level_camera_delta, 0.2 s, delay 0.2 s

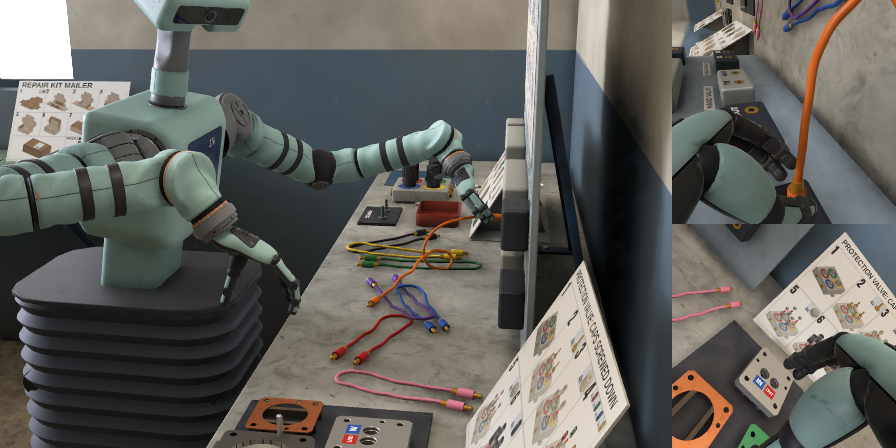R -114 454 1184, 0 100 0, 98 0 -19, 81, tips 13 -10 103, 18 89 104, 3 90 105. L 315 529 1877, 65 75 -12, 19 0 98, 25, tips 12 -20 105, 18 -58 105, 3 -58 105. Base. Camera 659, 0 28 96, 100 2 0

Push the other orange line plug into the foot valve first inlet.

R500500500500500500500 L486484506492474494499t500500500i500500500m500500500 B500500500
